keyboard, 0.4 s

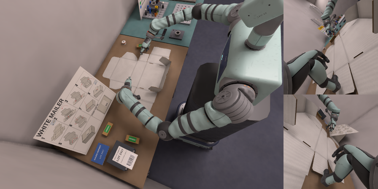R -82 858 768, -26 95 -16, -59 -29 -75, 29, tips 13 11 90, 13 68 92, 5 37 62. L -181 858 492, -10 95 29, -2 29 -96, 29, tips 13 -11 91, 13 -68 92, 5 -36 63. Base. Camera 896, -10 89 44, 99 12 0

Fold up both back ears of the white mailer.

R> d4 f5 w12 i2 l2 L> a8 f4 s26 k3
